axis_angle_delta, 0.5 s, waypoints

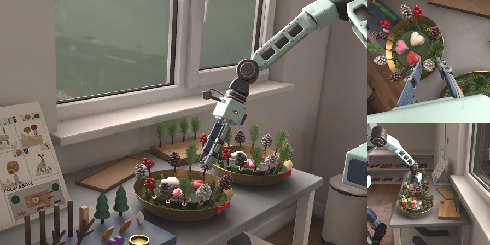R 503 170 111, 9 46 -88, 82 -53 -20, 46. Base. Camera -306 1209 596, 63 -72 -28, -74 -67 6

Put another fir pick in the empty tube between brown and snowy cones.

position: 3.1 -6.3 8.8; rotation: -0.06 -0.06 -1.00 26.2; gripper: 5.0
base: 0.0 0.0 0.0
